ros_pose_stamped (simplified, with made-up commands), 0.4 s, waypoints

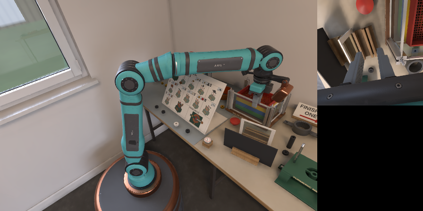R 634 -328 197, 0 0 -100, 98 21 0, 26. Base. Camera -32 -697 754, 33 73 -60, 85 -51 -15
pose: {position: {x: 0.6343, y: -0.3283, z: 0.1974}, orientation: {x: 0.628, y: 0.778, z: 0.003, w: 0.001}}
gripper: {position: 0.0262}
base: {forward: 0.0000, left: 0.0000, turn_left: 0.000}

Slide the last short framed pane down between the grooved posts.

pose: {position: {x: 0.5853, y: -0.3858, z: 0.1665}, orientation: {x: 0.596, y: 0.803, z: 0.000, w: -0.001}}
base: {forward: -0.0001, left: -0.0002, turn_left: 0.000}
